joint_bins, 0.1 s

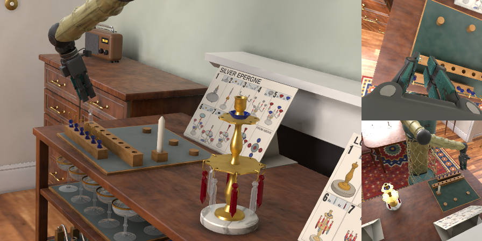R joints 92 -1 64 98 62 69 108, 654 254 161, 42 1 -91, 3 -100 0, 22. Torso joints 847. Base. Camera -111 -1728 657, 49 83 -26, 87 -49 7

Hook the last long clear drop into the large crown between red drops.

128 128 128 128 128 128 128 50 128 128 128 128
